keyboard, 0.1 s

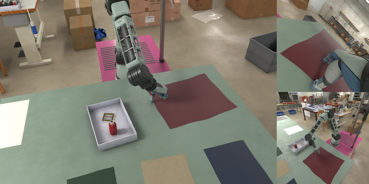R 77 811 899, 1 100 1, 94 -2 34, 43, tips 13 1 105, 12 77 107, 5 36 55, -8 34 50, -18 33 45. Camera 1672, -2 65 76, 100 4 0

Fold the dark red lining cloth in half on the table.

> x20 thumb 1 2 0 index 0 -2 -1 middle 0 1 -1
